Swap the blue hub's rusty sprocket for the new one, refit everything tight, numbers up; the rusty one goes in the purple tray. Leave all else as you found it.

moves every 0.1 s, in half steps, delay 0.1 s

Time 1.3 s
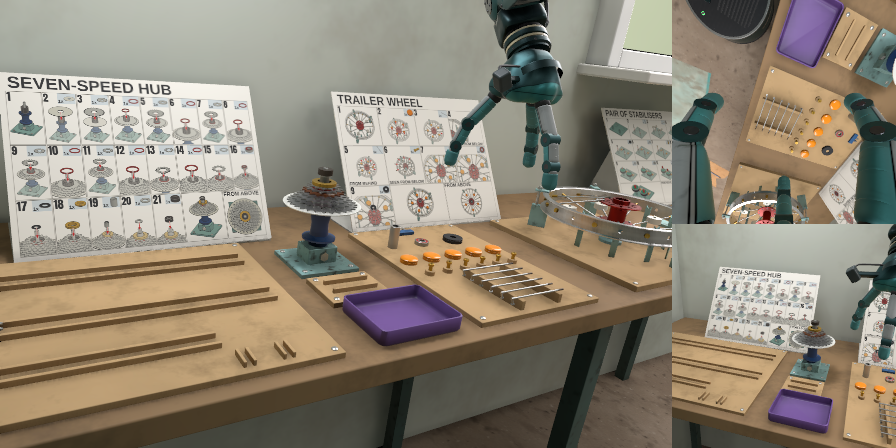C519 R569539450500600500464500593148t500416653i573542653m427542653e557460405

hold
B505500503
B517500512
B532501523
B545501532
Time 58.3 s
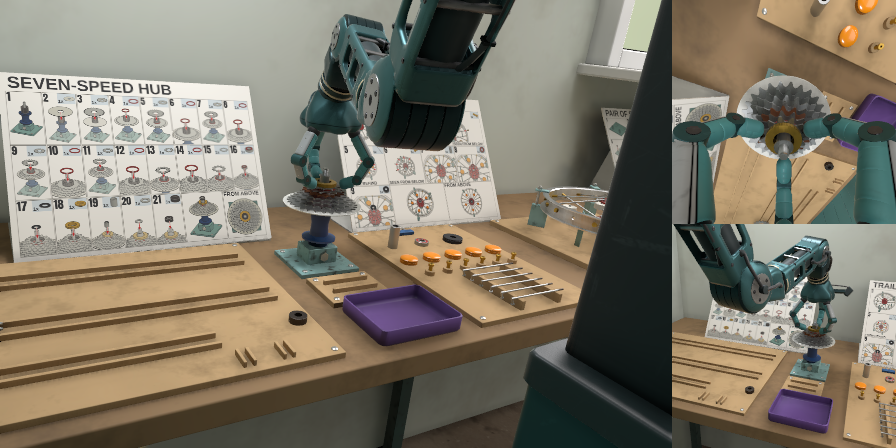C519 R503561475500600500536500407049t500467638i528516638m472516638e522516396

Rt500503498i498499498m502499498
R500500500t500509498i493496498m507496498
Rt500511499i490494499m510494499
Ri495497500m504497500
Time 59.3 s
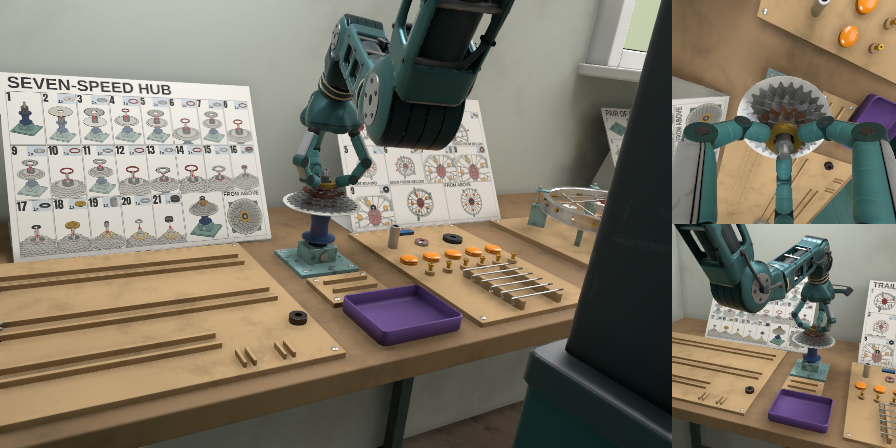C519 R503561476500600500536500407034t500474637i522513636m479512636e522516396

R500502500500452500500
R501502498500422500500
R502504496500400500500t500505498i494497497m505497497
R503504499500390500500
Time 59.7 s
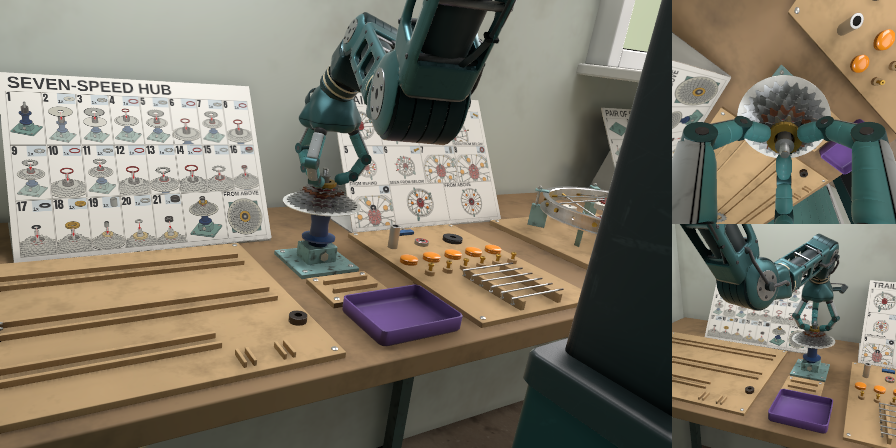C519 R503560475501600500572499431034t500475636i522513636m479512636e524515398

R502504501497386501500t500506498i493496497m506497497
R500504500497386501500t500507496i493495496m507496496
R503504499499386502500
R502504501499388502500t500507497i491495496m510494495
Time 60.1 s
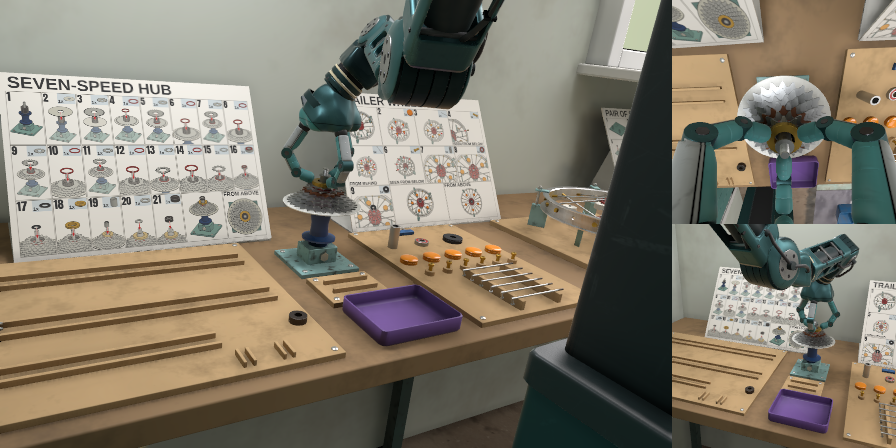C519 R503560475501600500600499506034t500475636i522513636m478513636e526506409

R500504500498392499500t500506497i492495496m507496496
R501504498498410499500t500503499i497498499m503498499
R500504500498436499500t500500499i501500500m499500500
R500504500498482499500t500499500i502501500
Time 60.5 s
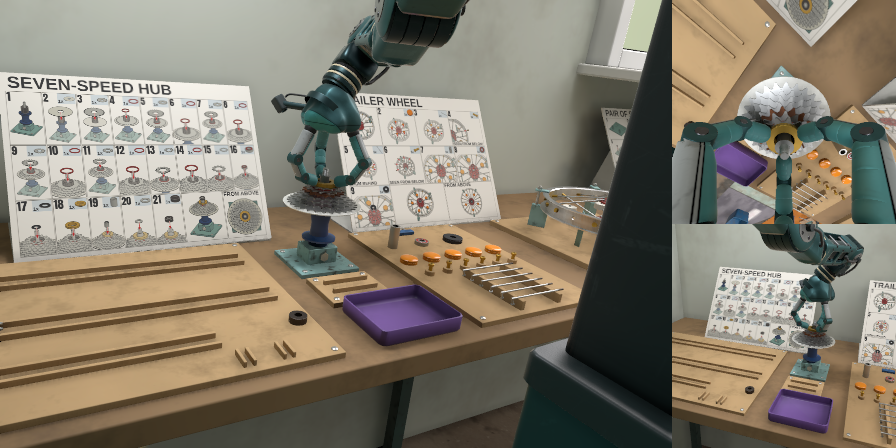C519 R503560475500600500572500569034t500475636i522513636m478513636e523490422

R502502501500530500500t500498500i503502500m499501500
R502502501500572500500t500497500i503502500m498501500
R503500499501598498500t500496500i503502500m496502500
R501500498500610500500
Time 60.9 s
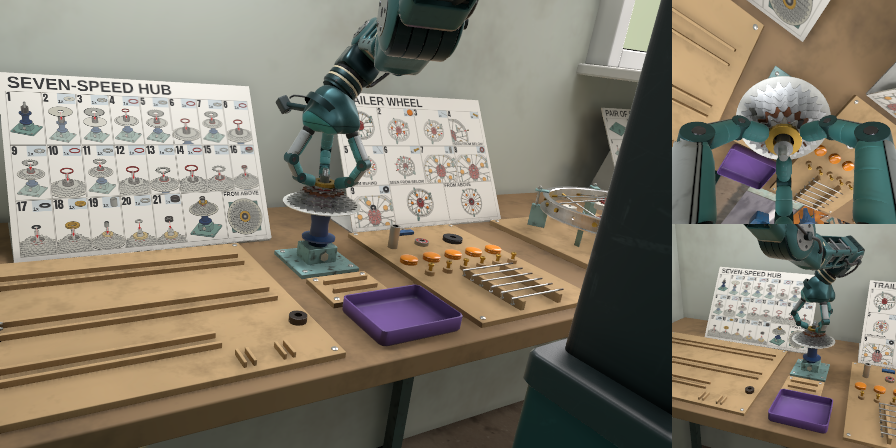C519 R503561476500600500589500545039t500472636i525514636m476514636e524494420

R499500497502612501500
R498500499502612501500t500499501
R498500499500612500500i498499500m502499501
R500500500500612500500t500503500i496498500m504498500
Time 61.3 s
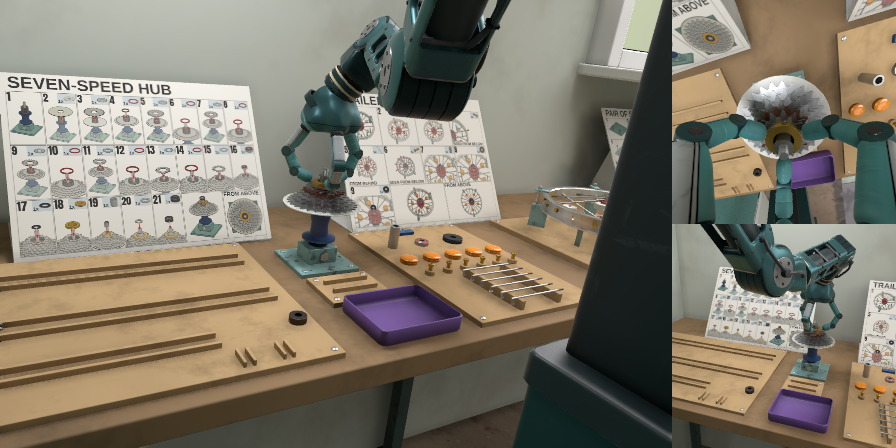C519 R503561475501600500593499464044t500469636i526515636m474515636e526509406

R498500499502608501500t500506500i496498500m504498500
R498500499503590499500i496498500m504497500
R498500499503564499500t500499500i499500500m501500500
R498502499500516500500t500501499i496498498m504498498
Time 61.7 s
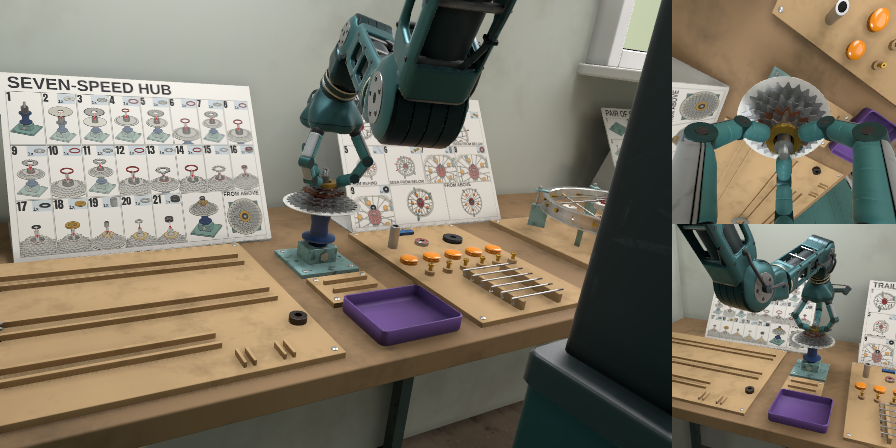C519 R503561476500600500546500411035t500474637i523513637m478513636e523515397

R500502500498468499500
R500500500498428499500t500503499i495497498m504498498
R500502500500402500500
R500504500500390500500
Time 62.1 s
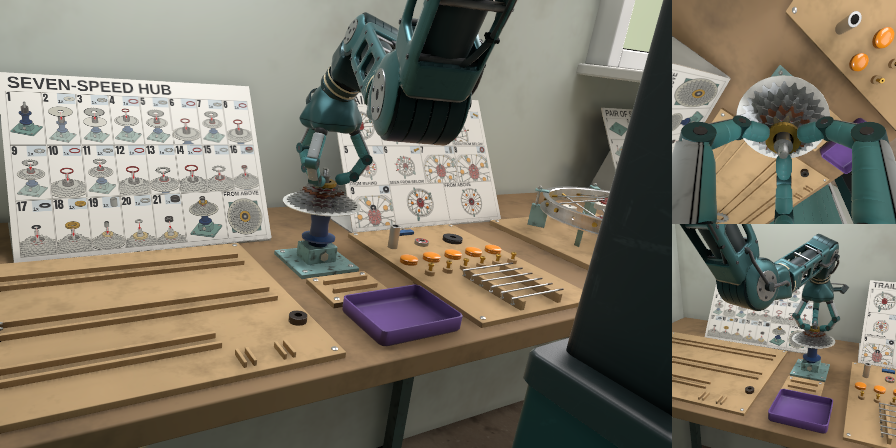C519 R503560475500600500570500429034t500474636i522513636m479512636e524515398

R500504500500386500500t500504499i495497498m505497498
R499502502497386501500t500504498i494496497m505497498
R498504499497388501500i493496496m506496497
R500504500497390501500t500505497i492496496
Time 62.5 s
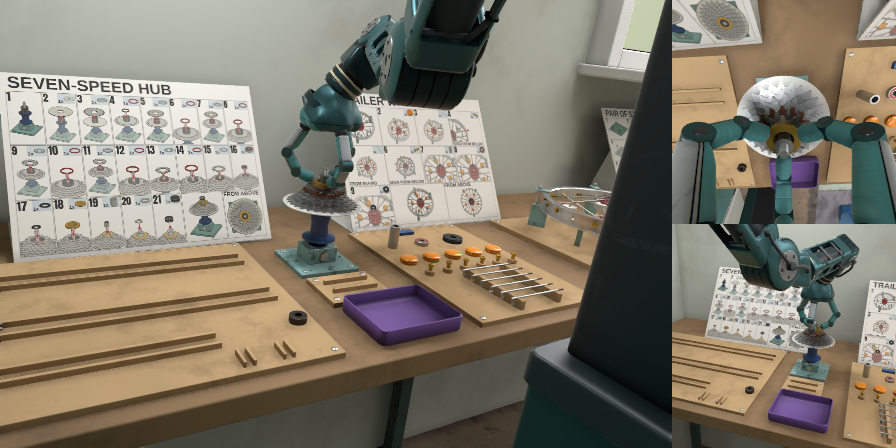C519 R503560476501600501600499494034t500474636i522513636m479512636e526507409

R500504500498392499500t500505498i493496497
R500504500498408499500t500502499i497498499m503498499
R500504500498434499500t500499500i501500500m499500500
R500504500498478499500
